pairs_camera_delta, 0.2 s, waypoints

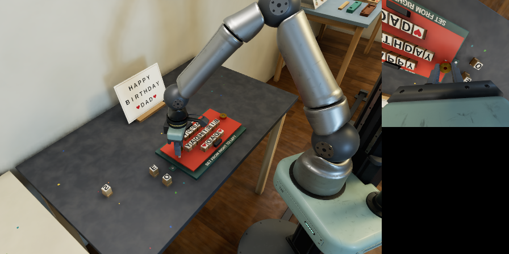R -42 75 992, 1 74 67, -17 66 -73, 27. Base. Camera 786, 0 -74 -68

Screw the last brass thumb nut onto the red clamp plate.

position x=+0 y=+1 z=+1 rotation rx=+0.0 ry=-0.4 rz=-0.3 grip=-27 | base forward=+0 left=+0 turn_left=+0.0
